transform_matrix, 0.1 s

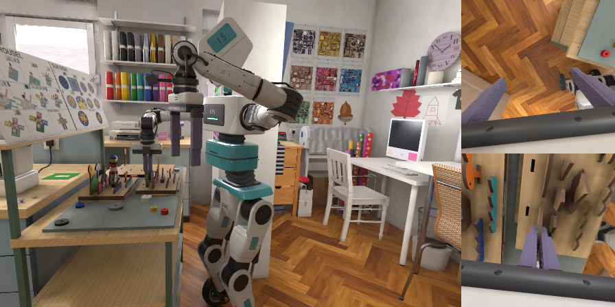R 410 -149 83, 1 0 -100, -92 40 -1, 5. L 456 420 289, 0 0 -100, 0 -100 0, 128. Base. Camera 712 1050 416, -53 -83 -17, -85 53 4
right matrix: -0.400 -0.917 0.006 0.410 -0.917 0.400 -0.001 -0.149 -0.001 -0.006 -1.000 0.083; gripper: 0.005
left matrix: 1.000 0.001 0.000 0.456 0.001 -1.000 0.000 0.420 0.000 0.000 -1.000 0.289; gripper: 0.128
base: 0.000 0.000 0.000

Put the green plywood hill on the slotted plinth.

right matrix: -0.400 -0.917 0.006 0.411 -0.917 0.400 -0.001 -0.149 -0.001 -0.006 -1.000 0.079; gripper: 0.000
